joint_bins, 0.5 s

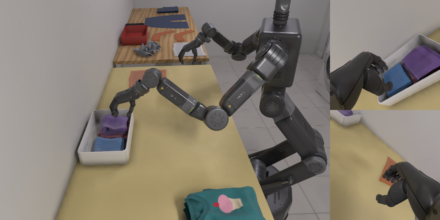R joints 38 35 -27 120 41 -89 22, 473 -167 182, 7 3 -100, 93 37 8, 49, tips 15 15 125, 21 79 125, 4 79 125, -13 79 122, -27 82 109. L joints 38 33 2 87 19 -78 12, 591 467 183, 18 7 -98, -93 -32 -19, 34, tips 15 -22 124, 21 -72 125, 4 -72 125, -13 -72 122, -27 -74 109. Torso joints 304. Base. Camera 60 1346 823, 30 -79 -53, -94 -34 -3

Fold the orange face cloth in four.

128 128 128 128 128 128 128 132 128 128 128 128 128 128 128 128 128 128 128 128 128 128 128 116 126 128 155 128 114 134 91 128 128 128 128 128 128 128 128 128 128 128 128 128 128 128 128 128 128 128
